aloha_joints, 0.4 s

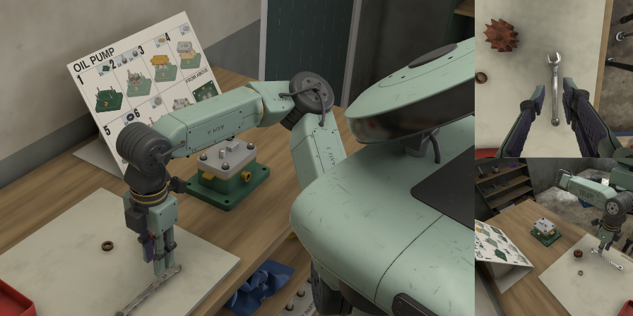R joints 37 115 -68 123 -57 94 171, 520 189 80, 0 -1 -100, -98 -19 0, 28. Torso joints 582. Base. Camera -154 598 848, 61 -55 -57, -67 -75 1
[0.652, 2.006, -1.180, 2.145, -0.994, 1.639, 2.982, 0.23, 0.582, 0.000, 0.000, 0.000]

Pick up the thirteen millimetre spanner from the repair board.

[0.648, 1.969, -1.231, 2.194, -1.057, 1.595, 2.969, 0.23, 0.581, 0.000, 0.000, 0.000]
